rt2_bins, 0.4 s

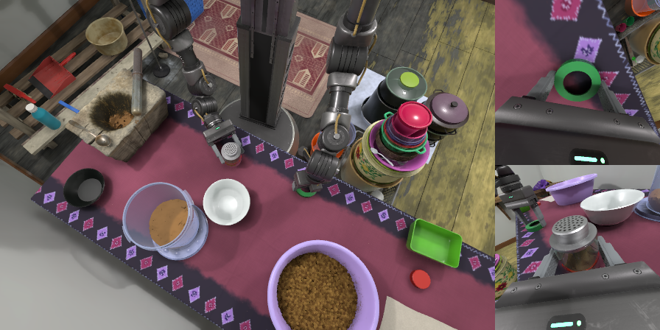R 366 44 740, 61 76 -21, 78 -62 0, 69. L 369 332 716, 0 0 -100, -53 85 0, 79. Base. Camera 684 230 1614, -33 -13 -94, -36 93 0

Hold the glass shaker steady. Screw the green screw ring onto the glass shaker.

0 128 128 128 128 128 128 117 128 128 128 128 128 128 95 128 128 128
